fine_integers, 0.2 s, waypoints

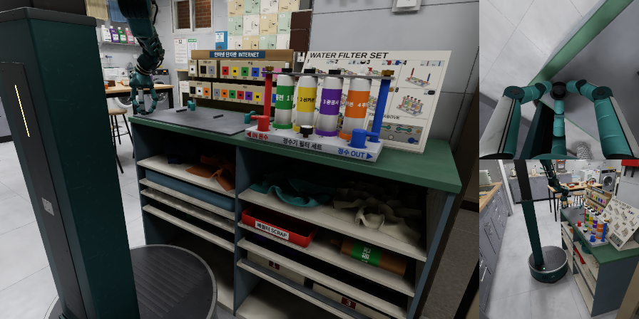R 333 306 784, 0 0 -100, 25 -97 0, 29, tips 0 -23 153, 20 11 153, -20 11 153. Base. Camera -370 -635 983, 79 51 -35, 55 -83 2
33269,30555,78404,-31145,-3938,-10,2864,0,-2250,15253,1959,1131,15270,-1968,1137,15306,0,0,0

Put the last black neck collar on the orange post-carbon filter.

33267,30559,78740,-31140,-3935,-19,1131,0,-1189,14748,551,327,14564,-509,281,14499,1,0,-4
